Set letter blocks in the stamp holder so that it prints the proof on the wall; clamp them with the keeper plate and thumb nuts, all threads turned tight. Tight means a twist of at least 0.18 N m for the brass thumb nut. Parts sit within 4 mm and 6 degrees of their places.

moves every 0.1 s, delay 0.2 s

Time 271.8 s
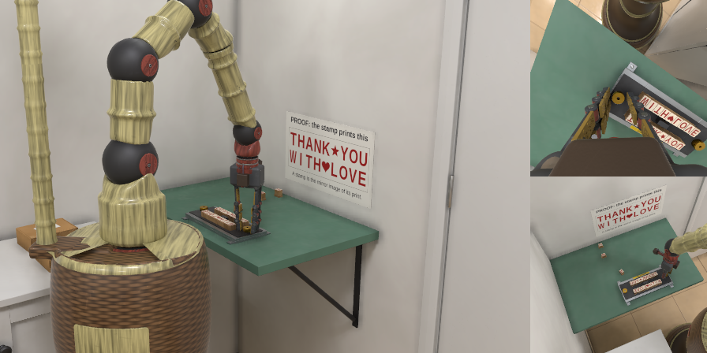C516 R488670714500600500403500525034e453513669

R499498499501438500500
R499498499500437500500
R499498499500437500500
R499499499500437500500
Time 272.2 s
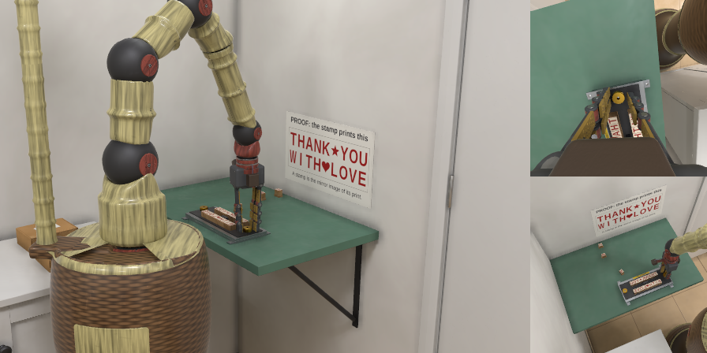C516 R488670714500600501416501446034e453513669

R500498499500438500500
R499498499500437500500
R499498499500437500500
R499499499500437500500
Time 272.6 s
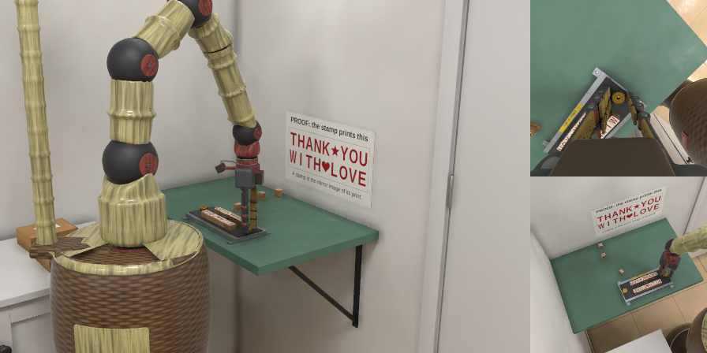C516 R488670714500600500489500401034e453513669

R499499499500438500500
R499498499500438500500
R499498499500437500500
R500498499500437500500
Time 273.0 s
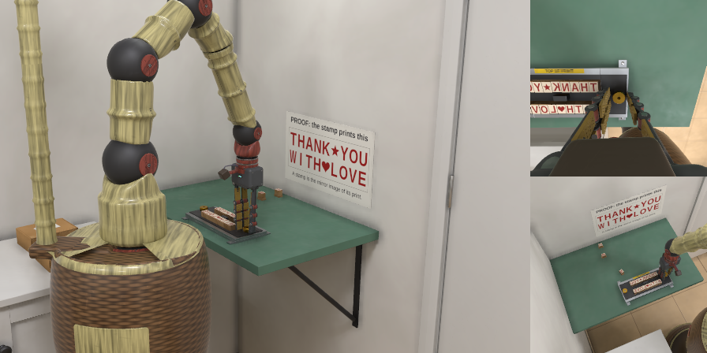C516 R488670714500600500571500429034e453513669

R500499499500437500500
R499499499500437500500
R499499499500437500500
R499498499500438500500
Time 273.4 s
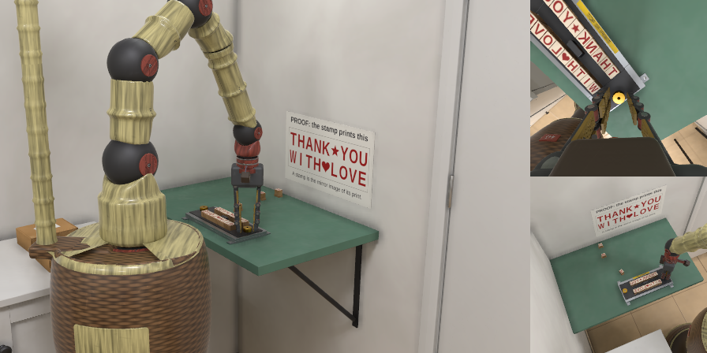C516 R488670714500600500599500511034e453513669

R499498499500438500500
R499498499500437500500
R499498500501437500500
R499498500501438501500
